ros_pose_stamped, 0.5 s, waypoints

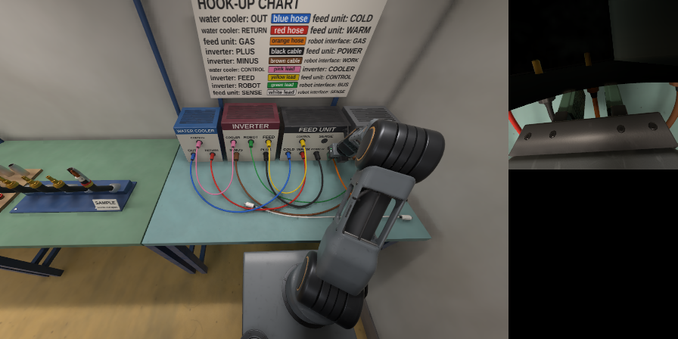R 566 -221 64, 46 0 -89, -1 -100 0, 28. Base. Camera 17 164 628, 65 -2 -76, -3 -100 0
pose: {position: {x: 0.5660, y: -0.2209, z: 0.0639}, orientation: {x: 0.971, y: -0.003, z: 0.239, w: 0.001}}
gripper: {position: 0.0284}
base: {forward: 0.0000, left: 0.0000, turn_left: 0.000}

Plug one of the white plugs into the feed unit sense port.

pose: {position: {x: 0.5351, y: -0.2393, z: 0.0972}, orientation: {x: 0.969, y: -0.077, z: 0.234, w: 0.019}}
gripper: {position: 0.0254}
base: {forward: -0.0002, left: 0.0000, turn_left: 0.000}
